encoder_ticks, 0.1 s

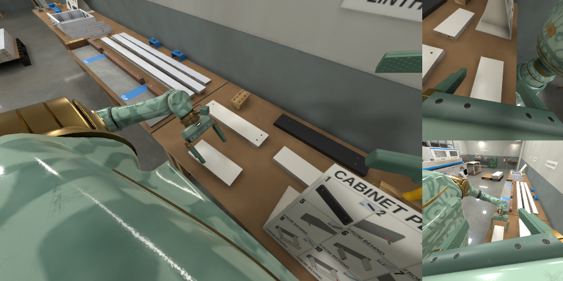R joints 71 36 -33 129 -85 74 -48, 314 -16 454, -18 94 -29, 93 26 25, 110. L joints -3 57 -6 122 -103 83 -91, 324 218 101, 0 -78 -62, -100 0 0, 110. Torso joints 343. Base. Head 41 56. Camera 118 47 547, 42 37 -82, 66 -75 0
2855,2458,1668,3514,1079,2885,1506,110,2012,2700,1982,3436,874,2990,1009,110,343,0,0,2048,2518,2680

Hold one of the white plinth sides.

2853,2458,1668,3515,1079,2885,1504,110,2027,2697,1960,3434,857,2989,1011,110,343,0,0,2048,2518,2680
